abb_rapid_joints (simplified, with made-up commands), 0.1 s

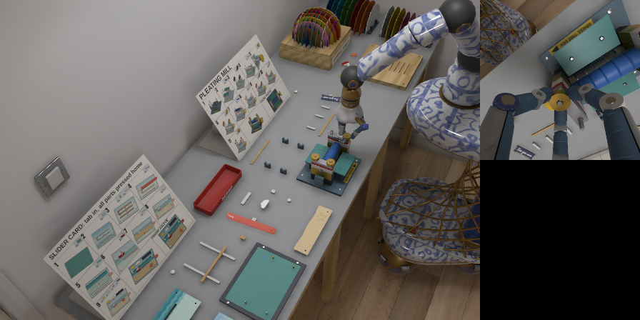R joints -80 37 -38 106 30 48 0, 347 348 125, 0 0 -100, 90 43 -1, 22, tips 0 -19 146, 17 9 146, -15 10 146. Torso joints 581. Base. Camera -49 1470 1290, 42 -54 -73, -84 -53 -9
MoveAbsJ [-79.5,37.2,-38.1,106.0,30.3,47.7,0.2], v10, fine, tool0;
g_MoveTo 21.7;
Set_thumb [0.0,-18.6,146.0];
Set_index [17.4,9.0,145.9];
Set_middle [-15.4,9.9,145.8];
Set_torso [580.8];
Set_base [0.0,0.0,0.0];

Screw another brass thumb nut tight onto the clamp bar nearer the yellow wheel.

MoveAbsJ [-83.6,39.4,-44.2,106.0,35.0,49.8,25.4], v300, fine, tool0;
g_MoveTo 7.1;
Set_thumb [0.0,-9.4,141.9];
Set_index [3.8,4.4,139.8];
Set_middle [-4.5,1.5,140.0];
Set_base [0.0,-0.2,0.0];
